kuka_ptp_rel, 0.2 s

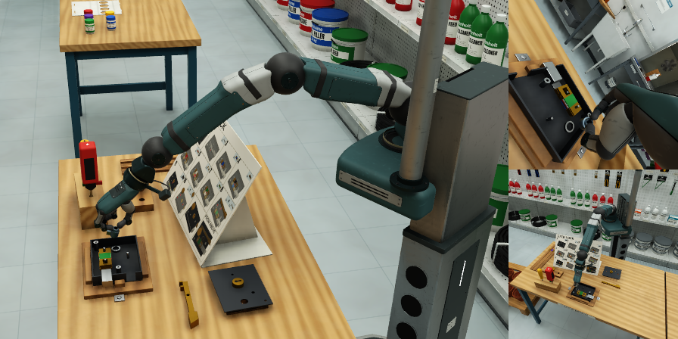R joints -54 68 60 14 -18, 493 608 77, 18 -7 -98, 36 93 0, 3, tips 17 32 108, 19 56 108, 6 45 63. Torso joints 695. Base. Camera -753 1470 1080, 59 -65 -48, -73 -69 3

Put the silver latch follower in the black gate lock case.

PTP_REL {A1 0.00, A2 1.94, A3 -1.44, A4 -0.47, A5 0.00}
GRIP(0.0)
